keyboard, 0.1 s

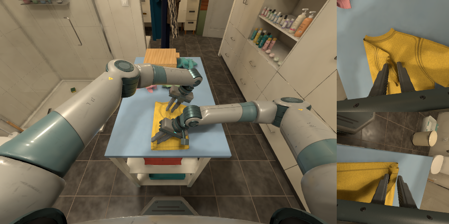R -64 609 315, -62 79 0, -79 -62 0, 24. L 9 607 526, -43 91 0, 91 43 -1, 24. Base. Head 0 50. Camera 636, 0 77 64, 100 0 0

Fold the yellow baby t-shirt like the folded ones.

R> r1 z6 L> d1 z6
